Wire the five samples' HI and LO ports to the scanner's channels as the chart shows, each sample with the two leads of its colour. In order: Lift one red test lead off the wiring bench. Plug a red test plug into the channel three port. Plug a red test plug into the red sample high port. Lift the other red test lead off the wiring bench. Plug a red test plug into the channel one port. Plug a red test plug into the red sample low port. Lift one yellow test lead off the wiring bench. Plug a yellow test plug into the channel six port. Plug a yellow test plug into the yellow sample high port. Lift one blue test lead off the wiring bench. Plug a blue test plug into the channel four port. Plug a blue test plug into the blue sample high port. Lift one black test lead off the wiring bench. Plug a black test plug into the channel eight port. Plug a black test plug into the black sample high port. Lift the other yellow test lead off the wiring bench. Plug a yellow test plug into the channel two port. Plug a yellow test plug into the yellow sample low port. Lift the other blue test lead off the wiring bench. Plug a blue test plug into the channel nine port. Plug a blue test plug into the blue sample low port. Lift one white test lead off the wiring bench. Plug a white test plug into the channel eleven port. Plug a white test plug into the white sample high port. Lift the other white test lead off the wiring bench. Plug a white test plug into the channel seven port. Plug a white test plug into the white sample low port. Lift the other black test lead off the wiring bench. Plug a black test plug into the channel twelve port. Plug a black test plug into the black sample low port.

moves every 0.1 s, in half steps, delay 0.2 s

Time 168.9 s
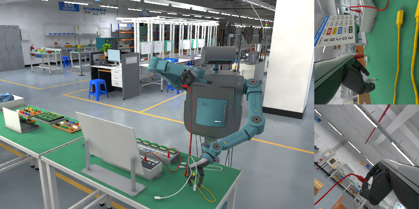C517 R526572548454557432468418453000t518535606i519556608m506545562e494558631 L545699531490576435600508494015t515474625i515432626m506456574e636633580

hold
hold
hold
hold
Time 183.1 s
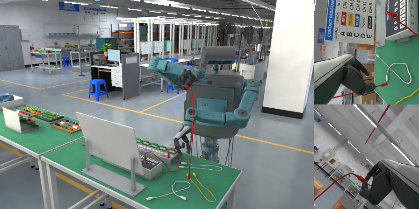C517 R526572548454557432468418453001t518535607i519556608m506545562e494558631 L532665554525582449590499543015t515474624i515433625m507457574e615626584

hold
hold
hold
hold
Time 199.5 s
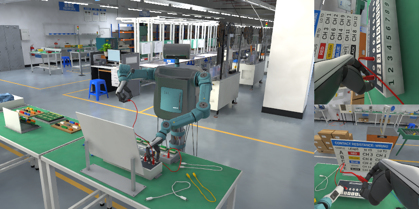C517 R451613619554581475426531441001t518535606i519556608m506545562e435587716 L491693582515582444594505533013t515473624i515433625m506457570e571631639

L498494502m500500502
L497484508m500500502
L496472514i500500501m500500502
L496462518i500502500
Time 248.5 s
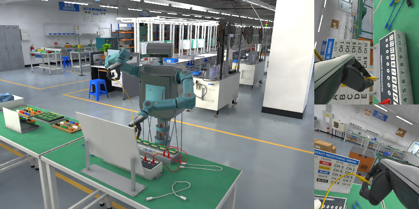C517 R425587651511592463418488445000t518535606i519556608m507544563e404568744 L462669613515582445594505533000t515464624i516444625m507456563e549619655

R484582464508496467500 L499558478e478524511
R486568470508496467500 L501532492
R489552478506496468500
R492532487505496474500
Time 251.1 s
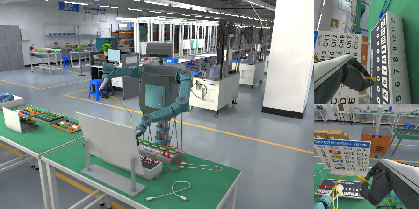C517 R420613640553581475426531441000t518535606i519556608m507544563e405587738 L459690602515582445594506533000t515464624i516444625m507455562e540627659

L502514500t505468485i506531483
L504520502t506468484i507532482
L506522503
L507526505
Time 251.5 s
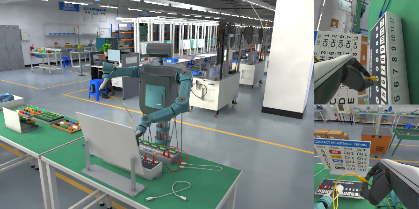C517 R420613641553581475426531441000t518535606i519556608m507544563e405587738 L459691602514582445594506533000t515464624i516444625m507455562e539628660

L509530505
L512534503
L512534503
Lt505469485
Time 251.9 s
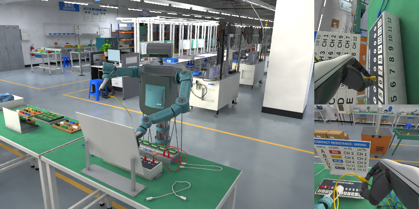C517 R420613641553581475426531441000t518535606i519556608m507544563e405587738 L459693603514582444594507533000t515463623i516443625m507455562e540629660

hold
L506516501
L502504498
L502502498
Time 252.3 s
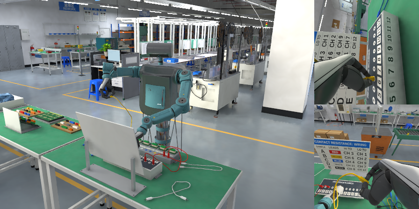C517 R420613641553581475426531441000t518535606i519556608m507544563e405587738 L460693603513581444594507533000t513461623i516442626m507455562e540630661

L502504498
hold
hold
hold
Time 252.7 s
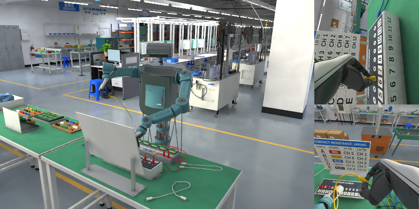C517 R420613640553581475426531441000t518535606i519556608m507544563e405587738 L459693603514582445594506533000t514462623i516442626m507455562e540629660

Lt502484494i503518493
Lt500499500i500500501
Lt500501500i500499500
Lt500501500i500499500
Lt500502500i500499499
Lt501503500i500498499
Lt501509500i499492499m500501504
Lt501508501i499492499
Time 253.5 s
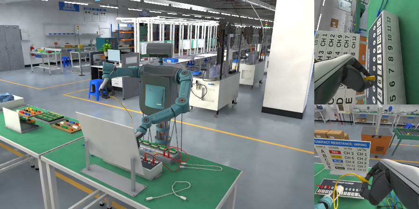C517 R420613640553581475426531441000t518535606i519556608m507544563e405587738 L460693603515582445594505533002t513464623i515439626m507455562e539629660

Li500494500m500501508
Lt501503501i500499500m499500505
L500494504
L497484508m500500502
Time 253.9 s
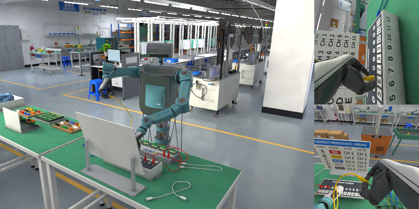C517 R420613640553581475426531441000t518535606i519556608m507544563e405586738 L460693603515582445594505533014t514472624i515431625m507456567e539629661

L497472512i500501500m500500502
L496462518m500500502
L495452522m500500502e514476486
L493444525m500500502
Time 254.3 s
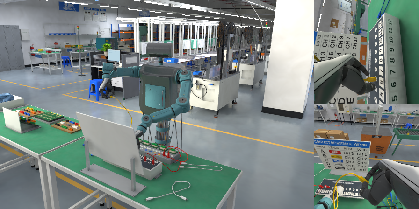C517 R420613640553581475426531441000t518535606i519556608m507544563e405586738 L459690604515582445594505533015t515474625i515432625m506456571e541629660

L504450535m500500502
L522464549
L541470563
R502500500 L549466577
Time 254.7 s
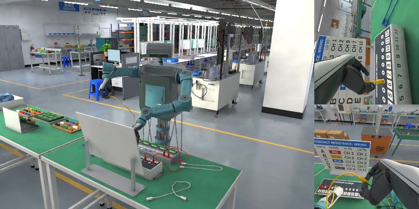C517 R420613640553581475426531441000t518535606i519556608m507544563e405587738 L459680610514582445594506533015t515474625i515432625m506457573e544624657

L548456582506500503500
L542446584513502506500e557476495
L529430574521502511500e547466492
L513414562526504515500e537460490
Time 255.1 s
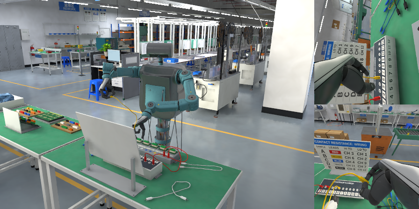C517 R420613640553581475426531441000t518535606i519556608m507544563e405587738 L468672625513583446594506533015t515474625i515432625m506457574e557623657

L492404545530504518500
L474400529532504518500
L462398514532504518500
L453398504530504518500
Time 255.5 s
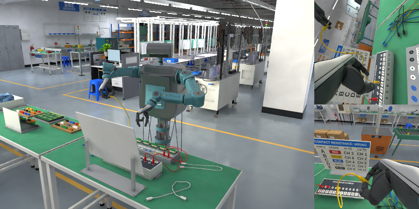C517 R420613640553581475426531441000t518535606i519556608m507544563e405587738 L471655639503592460594511531015t515474625i515432625m506457574e564616655

L448400498528504518500
L446402495528504518500
L447404491528504518500
L445406491528504518500
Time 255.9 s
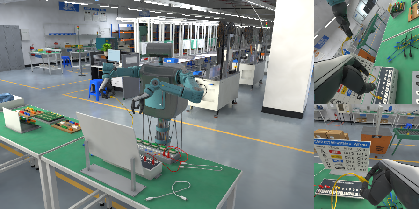C517 R420613640553581475426531441000t518535606i519556608m507544563e405587738 L463637642491597479594515532015t515474625i515432625m506457574e559608652

L443408491530504518500e448468498
L443410489532504520500e446468499
L445418487532504520500e447476504
L449432486532506520500e447484506
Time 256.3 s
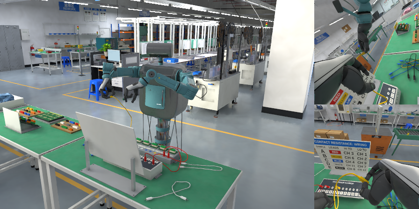C517 R420613640553581475426531441000t518535606i519556608m507544563e405586738 L449614641478597503592520533015t515474625i515432625m506457574e548602651

L448448482530504520500
L445468475530504520500
L445486471522502517500
L452504468511500509500
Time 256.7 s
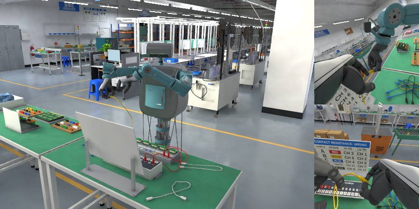C517 R420613640553581475426531441000t518535606i519556608m507544563e405587738 L437599639465590526590525535015t515474625i515432625m506457574e536597652

L465508476
L483506488
hold
hold
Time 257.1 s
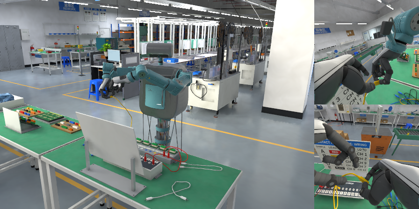C517 R420613640553581475426531441000t518535606i519556608m507544563e405587738 L428598634459584536589528536015t515474625i515432625m506457574e525596655

hold
hold
hold
hold
L496512503510498497500
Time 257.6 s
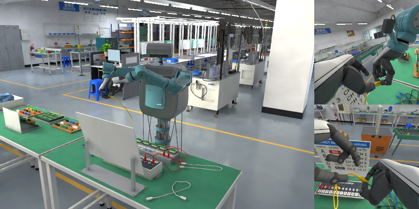C517 R420613640553581475426531441000t518535606i519556608m507544563e405587738 L426598633458584535589529537015t515474625i515432625m506457574e525596656

L491526505519496494500
L487532506521496492500
L487532508521496494500
L488528513513496495500
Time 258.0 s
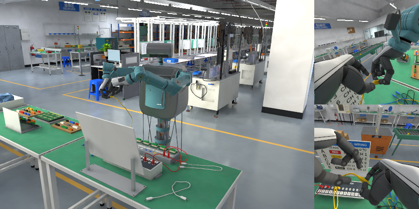C517 R420613640553581475426531441000t518535606i519556608m507544563e405587738 L426601634459582540589524540015t515474625i515432625m506457574e523597656

L490526513504498498500
L491518511
L493514507
hold
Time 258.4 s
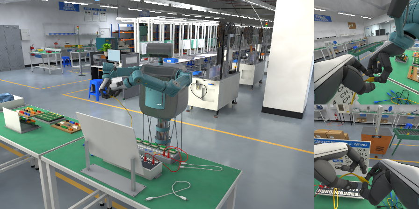C517 R420613640553581475426531441000t518535606i519556608m507544563e405587738 L423607637461579547588518544015t515474625i515432625m506457574e521599657

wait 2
L500502500
Lt500497500i500502500
Lt500494500i500505500
L500500500
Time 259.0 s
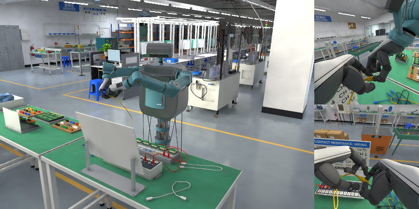C517 R420613640553581475426531441000t518535606i519556608m507544563e405587738 L422608637461579547588518544015t515474625i515432625m506457574e521601657

Lt500495500i500505500
Lt500495500i500506500
Lt500495500i501507500
Lt500495500i501508500
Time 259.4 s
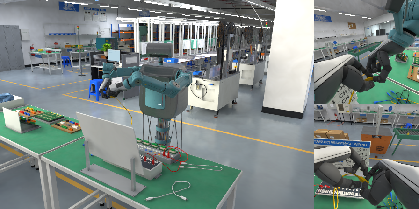C517 R421613640553581475426531441000t518535606i519556608m507544563e405587738 L422608637461579547588518544007t515467625i515435626m506457574e521601657

Lt500500499i501509499
Li501511499
Li502512498
Lt501491498i502512496
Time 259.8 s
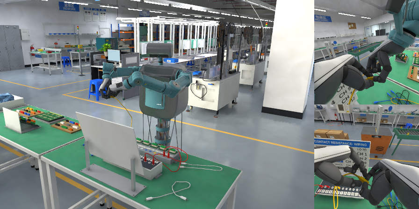C517 R420613640553581475426531441000t518535606i519556608m507544563e405587738 L422608637461579547588518544004t515466625i515438627m506457574e521601657

Lt502482495i504519492m500500497
Lt503474490i505526487
Lt503473489i505528486m500500497
Lm500500497
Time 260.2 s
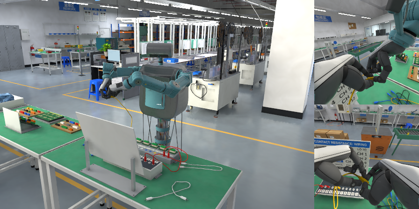C517 R420613640553581475426531441000t518535606i519556608m507544563e405587738 L422608637460579547588518544000t516464624i517442626m506456572e521601657

Li505527487m500500497
Lm500500497
Lm500500497
hold
Lm500500497
Rt500508497i502490493
Rt501500500i500499500 Lm500500497
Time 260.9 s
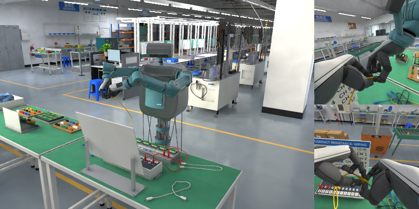C517 R420613640553581475426531441000t518535606i519556608m507544563e405587738 L422608637460579547588518544000t515463624i516443626m506456567e521601657

Rt500499500i500501500
Rt500498500i500502500
Rt500497500i500502499 Lm500499499
Rt500496501i500503499
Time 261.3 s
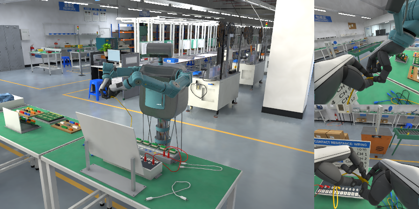C517 R420613640553581475426531441002t519534607i519557609m507544563e405587738 L422608637460579547588518544000t515463624i516443626m507456564e521601657

Rt499494500i499508499m500499504
Rt499497500i499509499m500500506
Ri499507499m500500507
Ri499502500m500500506
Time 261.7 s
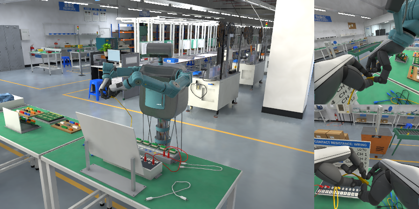C517 R420613640553581475426531441010t518529607i518563608m507544565e405587738 L422608637461579547588518544000t515463624i516443626m507455563e521601657

R498496502i500499500m500499505
R492490503
R485478506i500498500
R476468511m500500501
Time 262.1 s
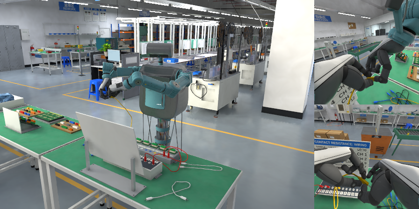C517 R420612641553581475426531441012t518528607i517567607m507543573e405586738 L422609637461579547588518544000t515463624i516443626m507455563e521601657

R476466517500498500500 L504500500496500498500
R479474522500496502500e484482518 L510504499487500492500
R484486530500494504500 L527514497477500487500
R489500543499492506500 L549526492470500482500
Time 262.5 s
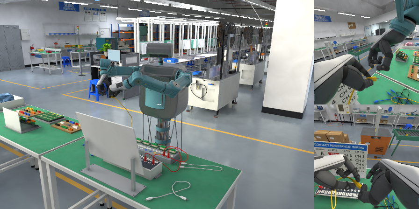C517 R416606643554581475426531440011t518528607i517565607m507543574e404584739 L423609637462581545588517543000t515463624i516443626m507455563e522601657

R494512552497488506500 L572540489470500482500
R497518554497488508500 L582548488472500484500e583516478
R499520554499490506500 L588556491474500485500
R502522553499490506500 L590556493476502485500
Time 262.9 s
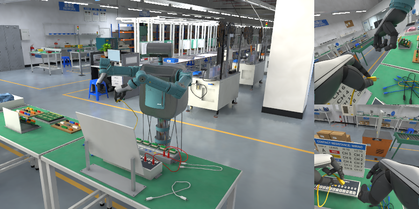C517 R413606651552582477428527436011t518528607i517565607m507543574e396584747 L432614635471591529590516540000t515463624i516443626m507455563e531602654

R500524550500490504500 L587558497480502485500
R500524550500490504500 L585560496479500487500
R502526551499490506500 L585564498479500487500
R502524551499490506500 L585564500481500488500
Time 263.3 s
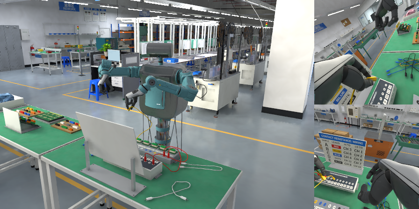C517 R413611664549585480432522430011t518528607i517565607m507543574e388588757 L454628633481598510592513537000t515463624i516443626m507455563e550606652

R502524551499488506500e478510550 L584566504481500488500
R500522548497486508500 L582568506481500488500
R502518536497488508500 L580570508479500487500
R502512520499490506500 L578570507479500487500
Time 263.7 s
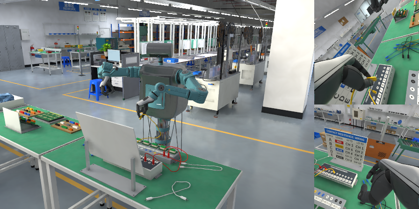C517 R414616674546587482437518424011t518528607i517565607m507543574e383592767 L472642633490599496593511536000t515463624i516443626m507455563e567610654

R501506508500492504500 L575574509479500487500
L573578511478500485500
L569582512476500485500
L565586512474500485500e539508525
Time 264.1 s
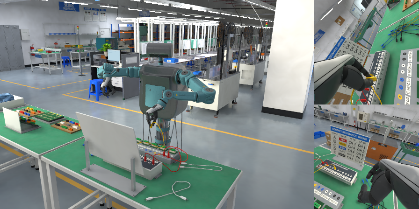C517 R414619679544588484442514420011t518528607i517565608m507543574e381593772 L488657634499598480593508535000t515463624i516443626m507455563e582612659

L553588511472500482500
L540590505470500482500
L521588492470500482500
L499580478472500482500
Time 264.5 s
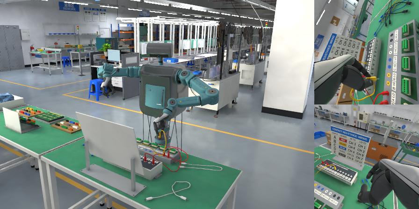C517 R414619679544588484442514420011t518528607i517565607m507543574e381593773 L501675636510592461594504533000t515463624i516443626m507455563e591615665

L482564468479500487500t504474489i505526488
L476546463
L480526469
hold
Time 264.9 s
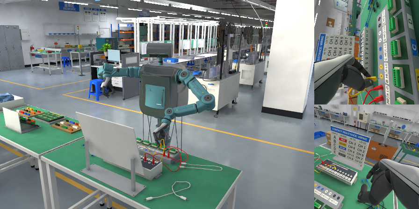C517 R414619678544588484442514420011t518528607i517565608m507543574e381593772 L501690630519582447594500533000t515463624i516443626m507455563e585626666

hold
hold
L500500498
hold
hold
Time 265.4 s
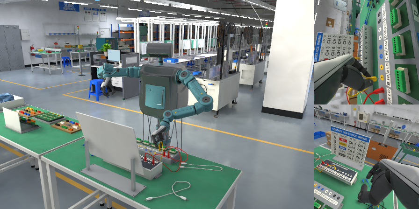C517 R414619679544588484442514420011t518528607i517565607m507543574e381593772 L499692627519582446594500533000t515463624i516443626m507455563e582628665

hold
hold
L500508500497500506500
L502516500497502512500
L504516502
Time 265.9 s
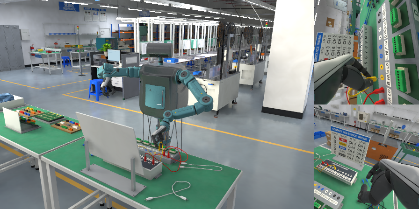C517 R414619679544588484442514420011t518528607i517565607m507543574e381593772 L499692627518582446594500533000t515463624i516443626m507455563e582628665

L502510500
L500506500
L500508500
L500510500t505473488
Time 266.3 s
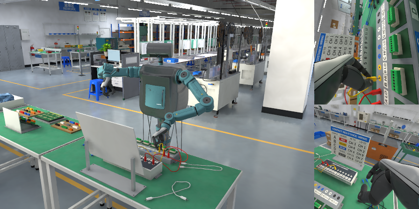C517 R414619679544588484442514420011t518528607i517565607m507543574e381593772 L499695627514582445595505532000t515463624i516443626m507455563e583629667

L500510500
Li505525489
R500500500
hold
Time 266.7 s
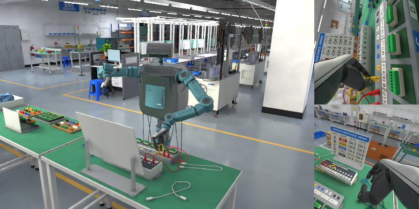C517 R414619679544588484442514420011t518528607i517565607m507543574e381593772 L499697627514582445595505532000t515463624i516443626m507455563e583630667

hold
L502508500t505468484i506532483
L502514500t505467483i507534482
L504520502t506467483
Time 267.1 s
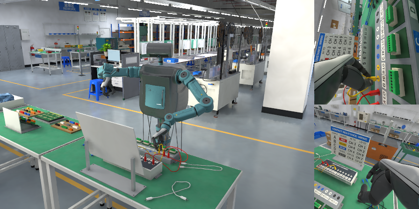C517 R414619679544588484442514420011t518528607i517565607m507543574e381593773 L499697627514582445595505532000t515462624i516442626m507455563e583630667

L508522503
L509524505
L509528505
L511532505
